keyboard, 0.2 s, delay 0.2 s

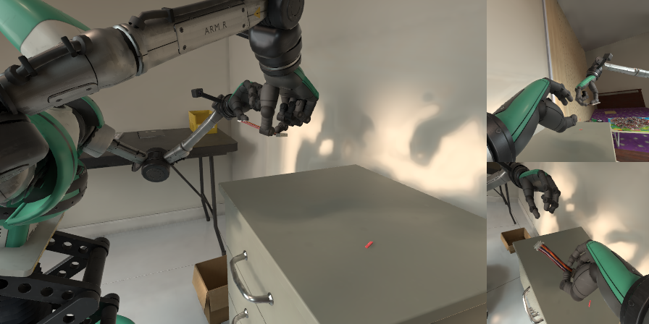R 55 110 501, -14 98 10, 58 0 81, 4, tips 18 33 106, 18 60 108, 7 45 63, -10 43 56, -22 42 51. L 14 82 659, 15 39 -91, -51 82 26, 28, tips 15 -25 124, 24 -68 125, 6 -68 125, -9 -40 66, -21 -39 59. Camera 263, 0 30 95, 100 2 0

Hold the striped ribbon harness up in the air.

R> x4 L> a1 f1 s25 k7 e8 l7 z2 little 0 0 1
